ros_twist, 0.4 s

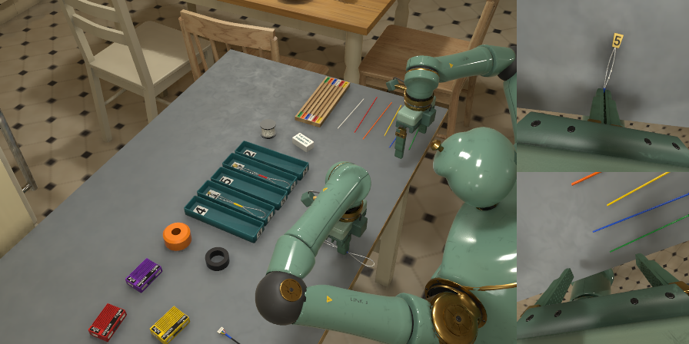R 504 -219 51, 0 -1 -100, 0 -100 1, 110. L 463 150 12, -1 0 -100, 8 -100 0, 1. Camera 52 844 1032, 49 -52 -70, -76 -64 -6

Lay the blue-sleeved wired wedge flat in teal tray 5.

right_twist: {linear: {x: 0.000, y: 0.000, z: 0.000}, angular: {x: 0.00, y: 0.00, z: 0.00}}
right_gripper: {position: 0.110}
left_twist: {linear: {x: 0.048, y: -0.002, z: 0.110}, angular: {x: 0.00, y: 0.00, z: 0.01}}
left_gripper: {position: 0.000}
